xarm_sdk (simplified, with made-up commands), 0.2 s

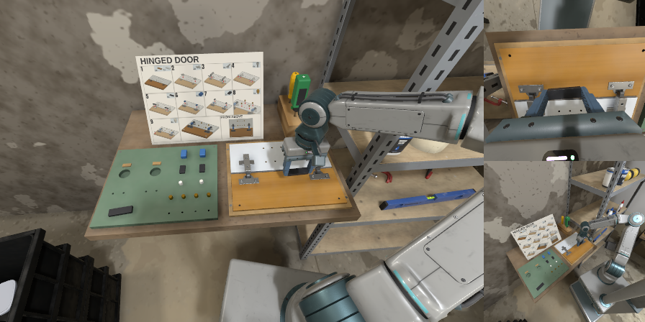R 421 59 62, -1 1 -100, -28 96 1, 63. Base. Camera -1 162 587, 63 10 -77, 16 -99 0
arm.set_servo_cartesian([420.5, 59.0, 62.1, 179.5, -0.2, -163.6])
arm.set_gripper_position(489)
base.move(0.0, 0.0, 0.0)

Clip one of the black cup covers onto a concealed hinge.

arm.set_servo_cartesian([439.7, 8.3, 58.0, 179.5, -0.2, -165.6])
arm.set_gripper_position(412)
